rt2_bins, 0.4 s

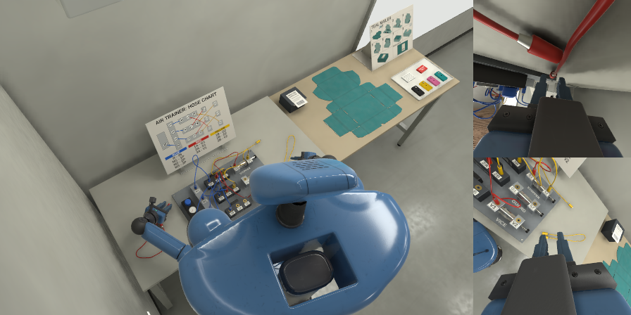R 432 -282 219, 60 30 -74, 79 -37 49, 22. L 483 340 28, 56 -56 -62, 70 71 -1, 23. Base. Camera -262 286 1586, 49 -20 -85, -32 -95 4

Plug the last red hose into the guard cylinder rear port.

0 128 128 128 128 128 128 196 128 128 120 128 128 128 192 128 128 128
